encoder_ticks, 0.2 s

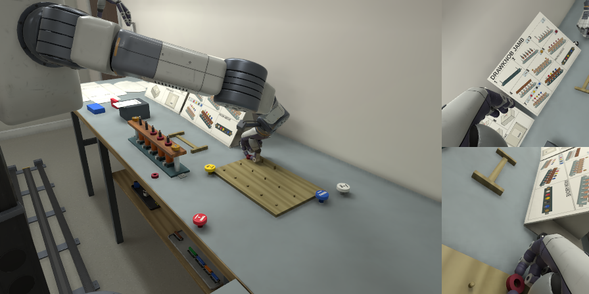R joints 68 47 -97 66 124 -43 -72, 593 -269 6, 0 0 -100, 37 93 0, 10, tips 17 28 106, 18 63 108, 7 43 74, -10 40 66, -21 39 60. L joints 95 74 -64 96 105 -85 -14, 511 377 432, 0 0 -100, -77 64 0, 96, tips 15 12 123, 21 -106 124, 4 -106 125, -13 -107 122, -28 -104 102. Torso joints 806. Base. Camera -201 -862 509, 67 61 -42, 68 -74 -1
2816,2578,947,2801,3464,1562,1233,10,17,28,106,18,63,108,7,43,74,-10,40,66,-21,39,60,3123,2890,1323,3139,3239,1085,1885,96,15,12,123,21,-106,124,4,-106,125,-13,-107,122,-28,-104,102,806,0,0,2048

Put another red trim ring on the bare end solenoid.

2816,2578,947,2801,3464,1562,1233,0,18,32,104,19,57,105,7,43,72,-10,40,63,-21,39,57,3123,2890,1323,3138,3239,1085,1885,96,15,12,123,21,-106,124,4,-106,125,-13,-107,122,-28,-104,102,806,0,0,2048
